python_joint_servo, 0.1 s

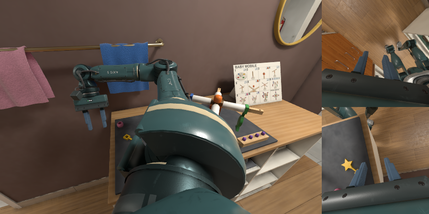R joints 115 79 -115 94 -63 95 -104, 379 -401 990, -20 34 -92, 87 49 0, 44. L joints 131 61 -101 105 -66 104 16, 403 293 1161, 8 -4 -100, -50 -87 -1, 36. Torso joints 381. Base. Head -78 33. Camera 48 -87 1329, 17 -82 -55, -98 -21 0
right.servo_j([2.009, 1.373, -2.003, 1.648, -1.093, 1.665, -1.808])
right.gripper.move(0.044)
left.servo_j([2.289, 1.063, -1.769, 1.826, -1.149, 1.817, 0.272])
left.gripper.move(0.036)
torso.move(0.381)
base.move(0.000, 0.000, 0.000)
head.move(-1.361, 0.582)

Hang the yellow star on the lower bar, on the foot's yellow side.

right.servo_j([1.924, 1.351, -2.017, 1.556, -1.129, 1.740, -2.181])
